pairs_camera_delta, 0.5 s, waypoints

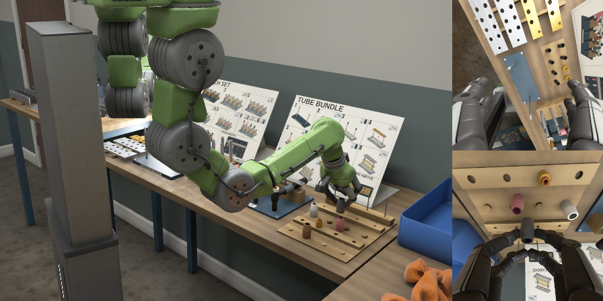R 336 134 1305, 34 70 63, -70 -25 66, 18, tips 19 -17 146, 18 17 146, -18 7 143, -18 -7 143. L -255 -159 1716, 0 93 36, 92 -14 37, 126, tips 18 74 147, 18 -74 147, -18 -74 147, -18 74 147. Base. Camera 1529, 0 -93 -35

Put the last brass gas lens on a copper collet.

R: position x=+0 y=+40 z=+15 rotation rx=+0.0 ry=+0.0 rz=-0.2 grip=-15 thumb thumb_x=+0 thumb_y=+9 thumb_z=-3 index index_x=+0 index_y=-13 index_z=-4 middle middle_x=+0 middle_y=-2 middle_z=-1 ring ring_x=+0 ring_y=+1 ring_z=-1 | L: position x=-1 y=+0 z=+0 | base forward=+0 left=+0 turn_left=+0.0
